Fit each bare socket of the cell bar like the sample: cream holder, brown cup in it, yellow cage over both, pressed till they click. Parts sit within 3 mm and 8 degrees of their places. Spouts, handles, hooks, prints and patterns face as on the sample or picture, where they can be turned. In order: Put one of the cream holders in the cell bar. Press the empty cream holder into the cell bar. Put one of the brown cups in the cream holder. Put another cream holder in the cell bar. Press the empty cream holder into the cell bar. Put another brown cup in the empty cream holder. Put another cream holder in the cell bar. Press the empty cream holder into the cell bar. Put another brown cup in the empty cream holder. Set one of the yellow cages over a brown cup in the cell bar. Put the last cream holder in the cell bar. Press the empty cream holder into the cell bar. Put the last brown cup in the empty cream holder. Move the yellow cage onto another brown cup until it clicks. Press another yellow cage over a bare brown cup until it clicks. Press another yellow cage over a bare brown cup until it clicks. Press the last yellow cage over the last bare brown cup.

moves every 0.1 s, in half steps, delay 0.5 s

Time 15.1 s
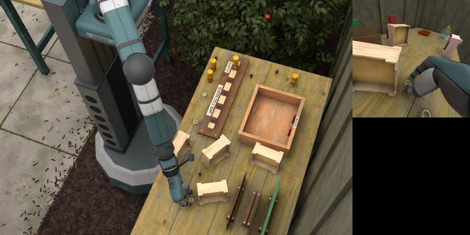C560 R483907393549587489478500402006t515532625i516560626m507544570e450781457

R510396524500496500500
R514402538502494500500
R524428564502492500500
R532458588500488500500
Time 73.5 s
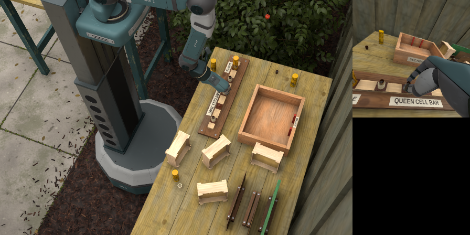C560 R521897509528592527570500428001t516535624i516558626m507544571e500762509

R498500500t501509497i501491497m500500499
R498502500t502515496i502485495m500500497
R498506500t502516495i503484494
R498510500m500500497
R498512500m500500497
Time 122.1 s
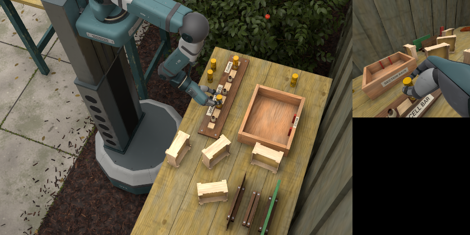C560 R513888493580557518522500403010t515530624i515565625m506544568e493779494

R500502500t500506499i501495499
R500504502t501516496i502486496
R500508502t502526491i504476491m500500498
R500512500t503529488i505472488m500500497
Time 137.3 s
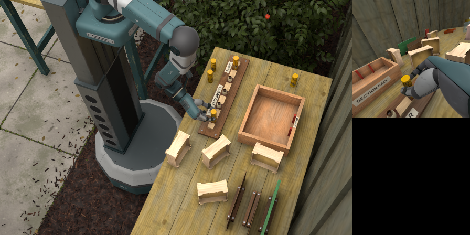C560 R506891477582557505506500400016t517526625i515569625m506543568e485781482

R500478508500498500500
R498484514
R498490520500496500500
R496498524500494500500
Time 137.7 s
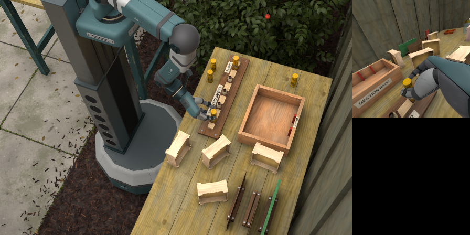C560 R506887477582557505506500400020t516523625i515571626m506543573e485778482

R498504522
R498508516500496500500
R500514508
R500520504
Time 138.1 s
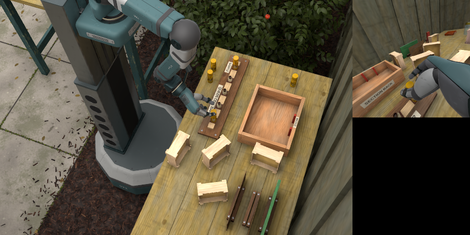C560 R506883479582557506507500400020t516522625i515571626m506543574e486774483

R500524506
R500528506
R502528506i497501500
R504526506504498504500i495501500
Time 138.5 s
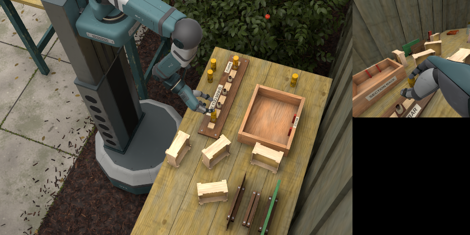C560 R506884483581558509510500401020t516522625i515571626m506543574e487775485

R506512502
R506498498508500506500i494500500
R506490494508502504500i494500500
R504486490
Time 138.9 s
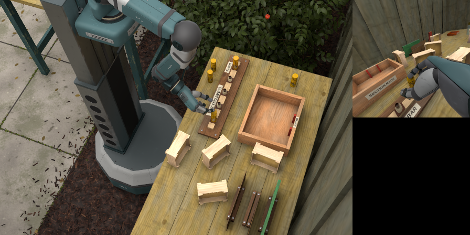C560 R505885483583556507511498401020t516522625i519571625m506543574e487778485

R504490482502504502500i497502500
R504496476502504500500i499500500
R504504478502504500500i501500500
R502512482500504500500i501499500
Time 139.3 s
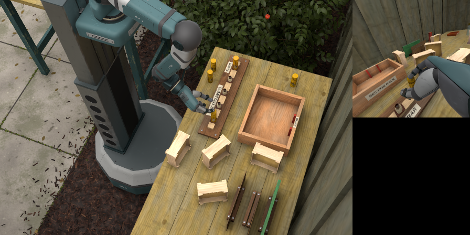C560 R506884483582557508510498401020t516522625i516570625m506543574e487778485

R500520490
R500524496t499502499i500498500
R500522500t500506499i501495499m500500499
R500520500t500503500i500497500m499500500
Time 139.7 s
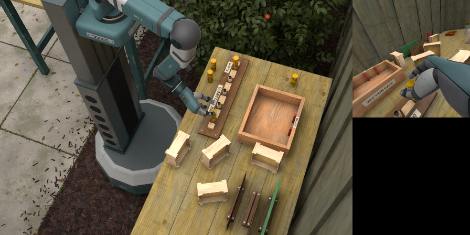C560 R506883479582557506508500400021t516522625i514572625m506543574e486774483

Rt500504499i500497499m500500499
R500506500t500503500i500498500m500500498
Rt500499500i500499500m500500501
Rt500503501i500497501
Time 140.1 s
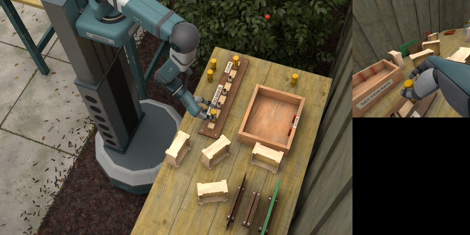C560 R507887477582557505506500400019t515523625i515571625m506543574e485777482

Rt500503500
Rt500505500i500496500
Rt500505500i500494500
Rt500503499i500495499m500500499
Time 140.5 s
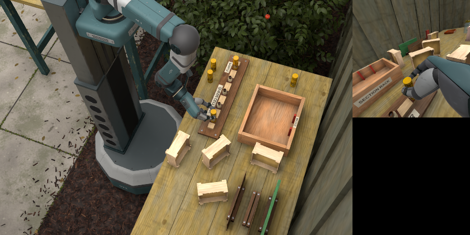C560 R507889477582557505506500400013t515528624i515567625m506543572e485779482

Rt500503499m500500497
hold
Rt500504499m500500497
Rm500500497
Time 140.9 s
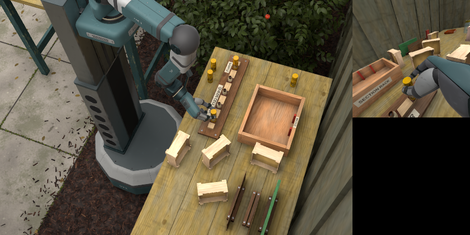C560 R507889477582557505506500400010t515530625i515566626m506543574e485780482

hold
hold
R500498500
Rt500503499
R500496500i500497499
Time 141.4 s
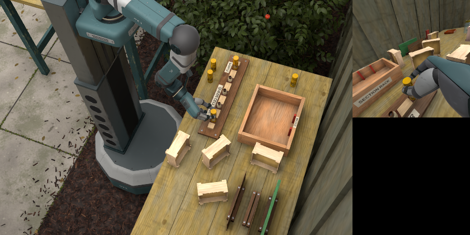C560 R507889477582557505506500400009t515529625i515564626m506543571e485780482

R500496500
R500494500i500498499
R500494500
hold
R500498500
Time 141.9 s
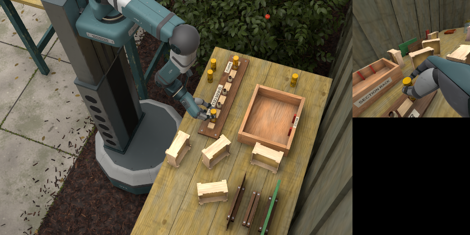C560 R507889477582557505506500400010t515529624i515564626m506543569e485779482

Rm500500501
hold
Ri501497499
R500492500t501504499i501496499m500500499
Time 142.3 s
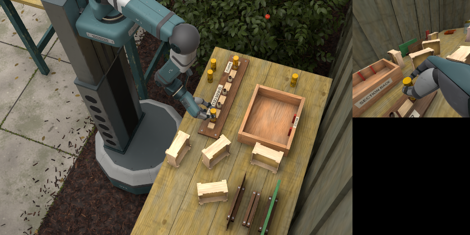C560 R507888477582557505506500400010t515529624i515565625m506543569e485778482

R500482500
R500470500
R500464502
R504468510500496500500
R510476522500494500500
R518478540500488500500
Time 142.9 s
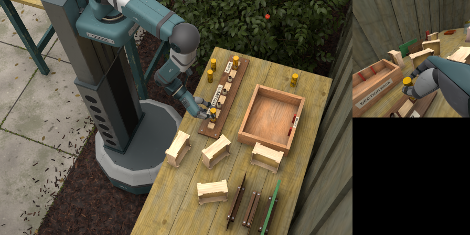C560 R507886477582557505506500400009t515530624i516565625m506543570e485777482

R526476556500484500500
R532482568500480500500
R534490576500476500500
R534504576500476500500
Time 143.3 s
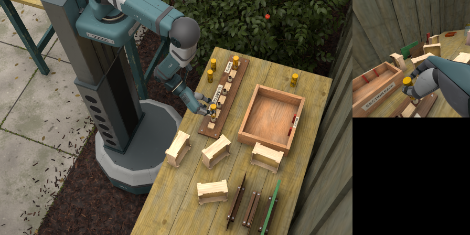C560 R507880478582557506508500400009t515530624i516565625m506543569e486771483

R532514574500478500500
R526520562500480500500
R520522548500486500500
R512518534502490500500
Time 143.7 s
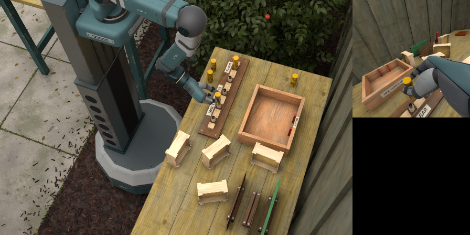C560 R512876491580558517520500402009t515530624i516565625m506543569e491767490

R508512522502494500500
R504508512
hold
hold
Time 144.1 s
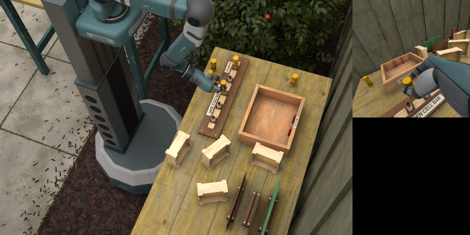C560 R518879505577558528535500406009t515530624i516565625m506543569e498769502

hold
R500504498
R500512498
R500516498
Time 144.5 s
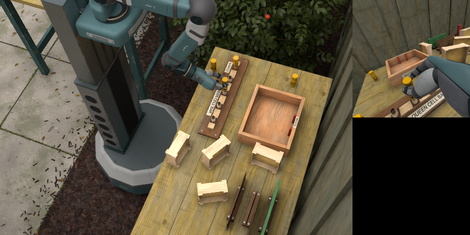C560 R520881509575558532538500408009t515530624i516565625m506543569e499772507

R500518498
R500520500
R500518500
R500516500
R500516498
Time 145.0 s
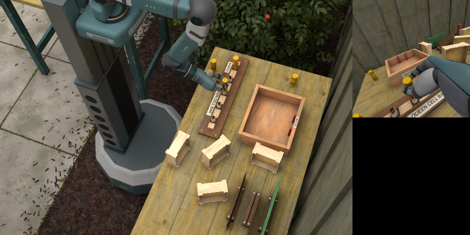C560 R520883509575557532538500408009t515530624i516565625m506543569e499773507

R500512498
R498510500
hold
hold
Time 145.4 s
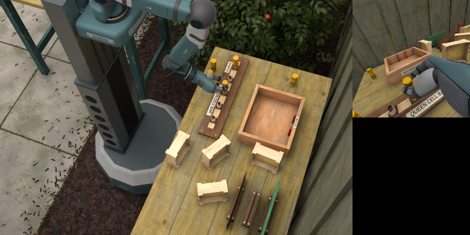C560 R520887509575558532538500408009t515530624i516565625m506543569e499777507

hold
R500502500t500510497i501489497
R500504500t501520493i503479493m500501498
R500508500t503530488i505471487m500500497
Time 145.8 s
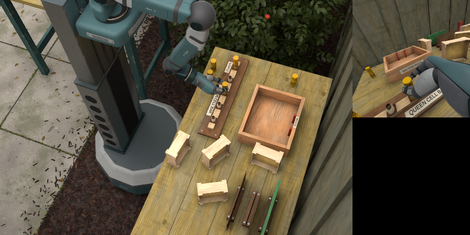C560 R520889509576557532538500408009t516530624i516565625m506543569e499779507

R500512502m500500497
R500516502m500500497
R498518502t501529488
R498518502500500502500i505473488m500501498
hold
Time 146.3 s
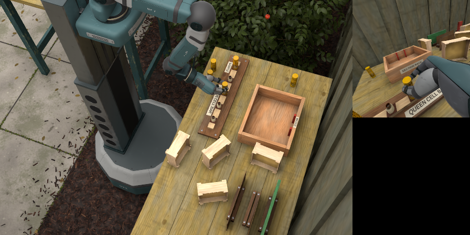C560 R520889509576557532538500408008t516531624i516563625m506543569e499780507

hold
hold
R500506500t499522492i504478492m500501499
R502500500t498516495i503484495
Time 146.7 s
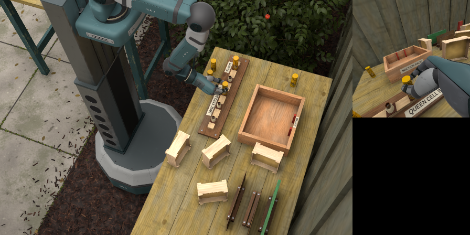C560 R520890509576557531538500408007t519531624i516562625m506544565e499782507

R502500500t497512497i502488497
R502500500t498509498i501491498m500500499
R502498500t498507498i500493498
R502496500t499506499i500495499
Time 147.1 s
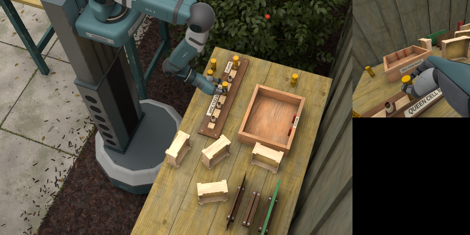C560 R520891509576557531538499408007t519532624i515563624m506545564e499782507

R502494500t499505499i500496499m500499501
R500494500t500504499m500499503
R500494500t501504499i501497499
Rm500500503
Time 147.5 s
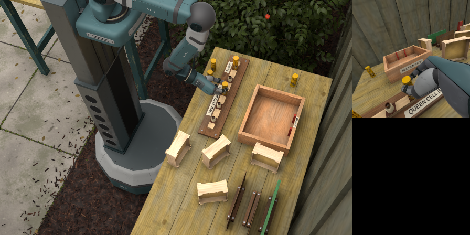C560 R520890509576557531538500408009t518530624i516563625m506545563e499781507

Rt501504499i500497499m500500503
Rm500500503
Rt501503500i500498500
Rt500501500i500499500m500500499
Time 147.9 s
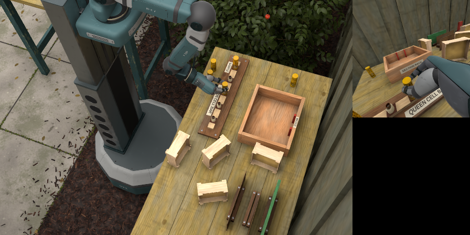C560 R520889509575558532538500408010t516530624i515564625m506544564e499780507

R500496500t500499500i500501500
R500490500t500497500i500503500
R500486500t501495500i501505500m500500499
R498478500t500494500i500506500m500500502
R498470502
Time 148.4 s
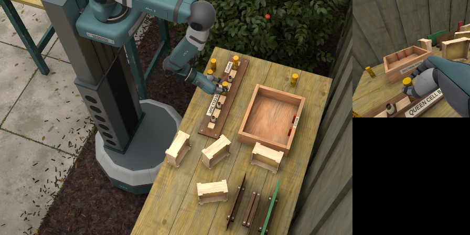C560 R520889509575558531538500408010t515529625i515564625m507544568e499779507

R494468508498498502500t500495500i500505500m500500506
R486468518498494506500i500504500m500500506
R476474530494490512500
R468484538492486516500m500500503
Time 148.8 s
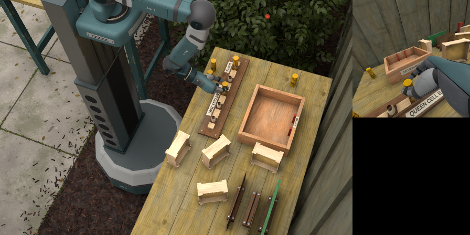C560 R520887509576558531538500408014t515526625i515567625m507544566e499778507

R452508544490482520500
R440530546488480522500
R444540542490482518500
R456540534492486512500
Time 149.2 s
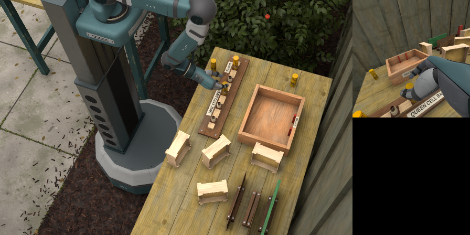C560 R518881510574559532540500408023t515520625i515573625m507544571e500771507

R468532526496490508500
R480522518498492504500
R490510510498496502500
hold
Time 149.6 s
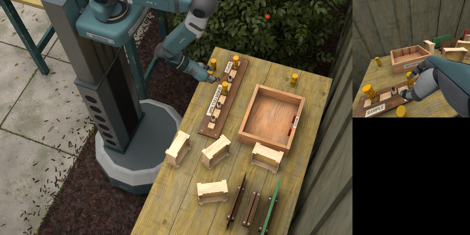C560 R508882519560571536551500414025t515520625i515574625m507544574e501770512

R500500500
hold
R502502500
R508508506500498500500
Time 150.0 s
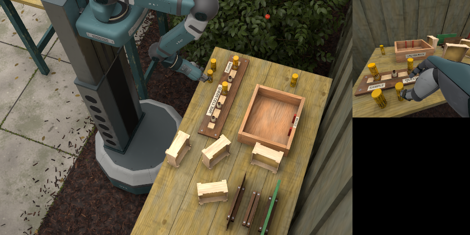C560 R500889525553576537558500418025t515519625i515574625m507544574e502777515

R516516512500494500500t500507500i500495500
R518520514500494500500
R518520514500494500500i500495500
R514516512t500502499i500498500
R510512508500496500500t500505499i500496499m500500498
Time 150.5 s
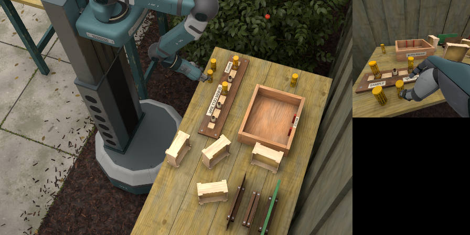C560 R500890525552577537558500419025t515519625i515574625m507544574e502778516

R506508504t499500500i500498500m499500500
R504504502t500499500
hold
Rt500499500m500500501
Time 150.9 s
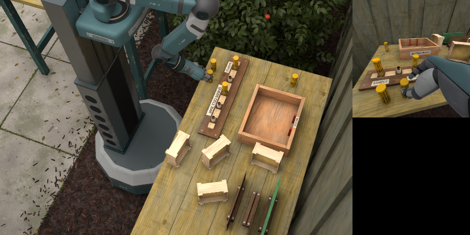C560 R504894528551577540562500421016t515526625i515570625m507544574e502780519

Rt500505500i500495500
Rt500505500
Rt500505500i500495500
Rt500501500i500498500
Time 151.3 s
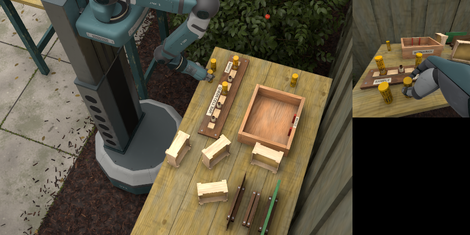C560 R505895529550577541563500422014t515527624i515568625m506544573e503781520

Rt500503499i500496499m500500498
Rm500500497
Rt500505499i500494499
Rm500500497
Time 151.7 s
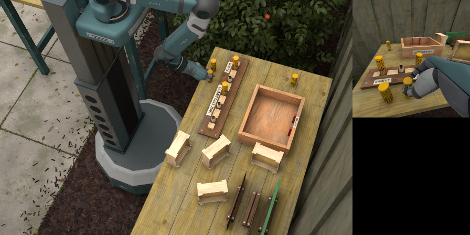C560 R505895529550577541563500422010t515529625i515565626m506544574e503781521

Rm500500497
hold
hold
R502494500
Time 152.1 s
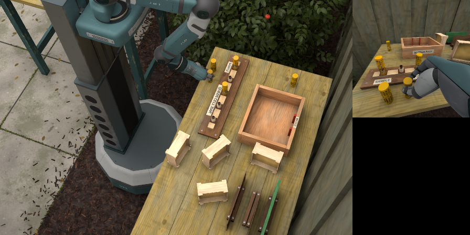C560 R505895529550577541563500422010t515529624i515564626m506544573e503781521

R504488500
R510474500
R516462498
R534452492
R550450488
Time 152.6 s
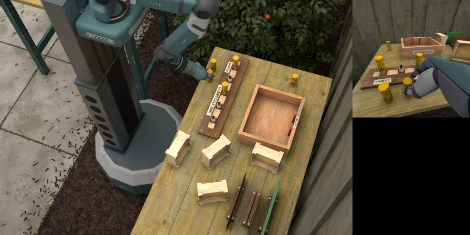C560 R505895529550577541563500422010t515529625i515564626m506544569e503781521

R562452488
R564460488
R558476488
R548492490
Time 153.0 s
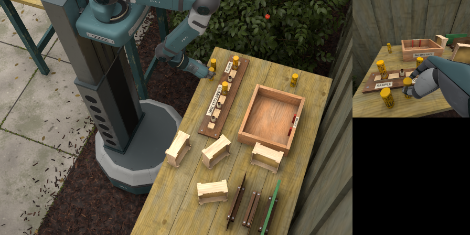C560 R507890529550577541563500423010t515529625i515564626m506544569e503775521

R532504492
R516510496
R506508498
hold
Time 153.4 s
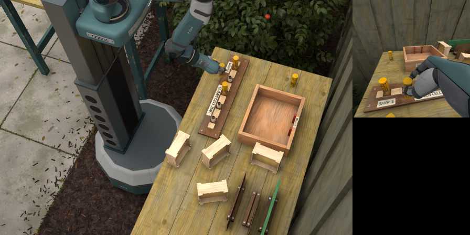C560 R519880527550577541563500422010t515529625i515564626m506544569e502759521

hold
hold
R498508498
R498514498
